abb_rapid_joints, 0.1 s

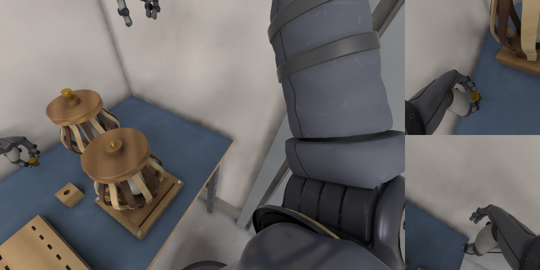R joints 138 18 -124 64 -81 107 -82, 597 -237 453, 0 0 -100, 33 -94 0, 58, tips 15 10 125, 24 83 126, 6 84 126, -10 40 66, -22 39 59. L joints 89 20 -119 39 125 -36 -21, 763 203 55, 0 0 -100, -89 47 0, 21, tips 15 -27 124, 23 -63 125, 7 -63 125, -10 -42 58, -22 -41 53. Torso joints 659. Base. Camera 114 -49 569, 53 -42 -73, -62 -79 0
T_ROB_R: MoveAbsJ [137.9,17.9,-123.6,64.2,-81.0,106.7,-81.9], vmax, fine, tool0;
T_ROB_R: g_MoveTo 58.5;
T_ROB_R: Set_thumb [14.7,10.0,124.6];
T_ROB_R: Set_index [23.8,83.4,125.7];
T_ROB_R: Set_middle [6.2,83.6,125.6];
T_ROB_R: Set_ring [-9.9,40.3,65.9];
T_ROB_R: Set_little [-21.7,39.3,59.2];
T_ROB_L: MoveAbsJ [88.8,20.4,-118.6,39.1,125.2,-35.6,-20.6], vmax, fine, tool0;
T_ROB_L: g_MoveTo 21.3;
T_ROB_L: Set_thumb [15.3,-26.9,123.9];
T_ROB_L: Set_index [23.2,-63.4,125.5];
T_ROB_L: Set_middle [6.6,-62.9,125.3];
T_ROB_L: Set_ring [-10.3,-41.7,58.1];
T_ROB_L: Set_little [-21.5,-40.8,53.0];
Set_torso [658.8];
Set_base [0.0,0.0,0.0];

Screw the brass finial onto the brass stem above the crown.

T_ROB_R: MoveAbsJ [138.1,17.9,-123.8,64.3,-80.8,106.5,-81.9], vmax, fine, tool0;
T_ROB_R: g_MoveTo 58.8;
T_ROB_R: Set_thumb [14.8,9.3,124.6];
T_ROB_R: Set_index [23.7,83.5,125.7];
T_ROB_R: Set_middle [6.1,84.3,125.5];
T_ROB_R: Set_little [-21.5,39.3,59.3];
T_ROB_L: MoveAbsJ [98.5,22.5,-127.9,53.0,119.6,-31.4,-1.6], vmax, fine, tool0;
T_ROB_L: g_MoveTo 6.5;
T_ROB_L: Set_thumb [16.3,-33.9,122.9];
T_ROB_L: Set_index [22.8,-61.3,124.9];
T_ROB_L: Set_middle [6.5,-59.3,123.8];
T_ROB_L: Set_ring [-10.7,-42.0,57.4];
T_ROB_L: Set_little [-21.5,-40.8,52.0];
Set_base [-0.1,0.0,0.0];
